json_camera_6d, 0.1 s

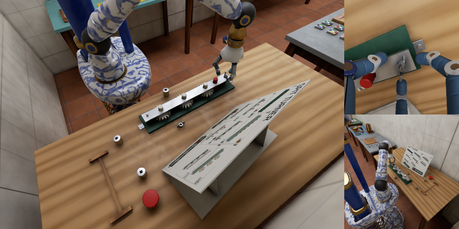R 247 -186 743, 5 56 82, 93 27 -24, 48, tips 0 -33 147, 28 16 147, -28 16 146. Base. Camera 1423, -5 -57 -82
{"arm": {"position": [0.247, -0.186, 0.743], "rotation": [0.362, -0.779, 0.511, 0.931, 0.273, -0.243], "gripper": 0.048, "thumb": [0.000, -0.033, 0.147], "index": [0.028, 0.016, 0.147], "middle": [-0.028, 0.016, 0.146]}, "base": [0.000, 0.000, 0.000]}

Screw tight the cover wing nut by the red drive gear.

{"arm": {"position": [0.247, -0.184, 0.743], "rotation": [0.127, -0.823, 0.554, 0.991, 0.078, -0.112], "gripper": 0.039, "thumb": [0.000, -0.026, 0.147], "index": [0.023, 0.013, 0.147], "middle": [-0.024, 0.014, 0.147]}, "base": [0.000, 0.000, 0.000]}
